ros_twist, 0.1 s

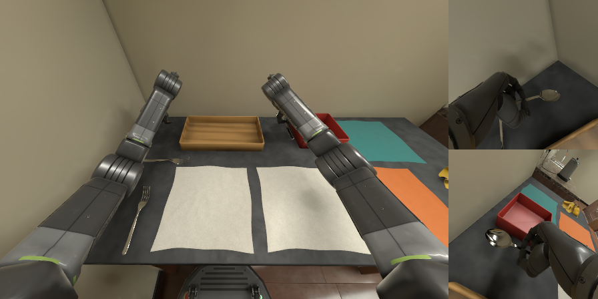R 653 -274 75, 17 -1 -98, 5 -100 1, 0, tips 18 36 106, 20 51 107, 7 44 66, -10 41 58, -22 41 53. L 642 283 89, 14 0 -99, -11 -99 -2, 0, tips 18 -35 107, 20 -52 108, 6 -45 63, -10 -43 56, -22 -42 51. Base. Head 0 43. Camera 112 0 488, 68 0 -73, 0 -100 0

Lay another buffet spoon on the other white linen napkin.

right_twist: {linear: {x: -0.016, y: -0.001, z: 0.040}, angular: {x: -0.02, y: -0.03, z: 0.07}}
right_gripper: {position: 0.000}
right_thumb: {thumb_x: 0.000, thumb_y: 0.000, thumb_z: 0.000}
right_index: {index_x: 0.000, index_y: 0.000, index_z: 0.000}
right_middle: {middle_x: 0.000, middle_y: 0.000, middle_z: 0.000}
right_ring: {ring_x: 0.000, ring_y: 0.000, ring_z: 0.000}
right_little: {little_x: 0.000, little_y: 0.000, little_z: 0.000}
left_twist: {linear: {x: -0.016, y: -0.002, z: 0.030}, angular: {x: 0.04, y: -0.04, z: -0.04}}
left_gripper: {position: 0.000}
left_thumb: {thumb_x: 0.000, thumb_y: 0.000, thumb_z: 0.000}
left_index: {index_x: 0.000, index_y: 0.000, index_z: 0.000}
left_middle: {middle_x: 0.000, middle_y: 0.000, middle_z: 0.000}
left_ring: {ring_x: 0.000, ring_y: 0.000, ring_z: 0.000}
left_little: {little_x: 0.000, little_y: 0.000, little_z: 0.000}
cmd_vel: {linear: {x: 0.000, y: 0.000}, angular: {z: 0.00}}
head: {pan: 0.00, tilt: 0.00}
